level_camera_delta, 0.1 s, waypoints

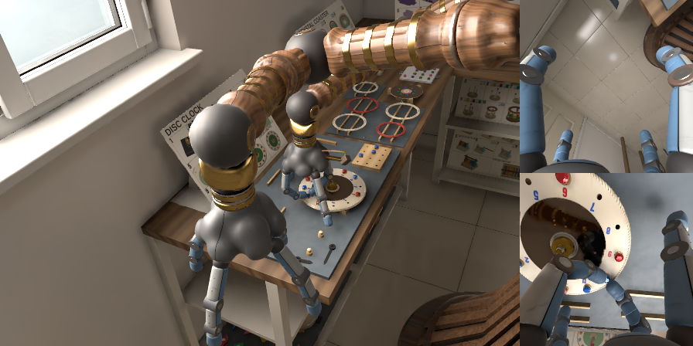R 43 824 996, 0 100 0, -93 0 -36, 7, tips 0 -13 163, 123 0 175, 0 13 163, -116 0 176. L -80 577 488, 0 100 0, 48 0 88, 195, tips 0 110 179, 110 0 179, 0 -110 179, -110 0 179. Camera 867, -7 59 80, 99 11 0

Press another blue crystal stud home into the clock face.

R500507499500500500493t500505496i507500495m500492494r500500500 L499501499500500500500
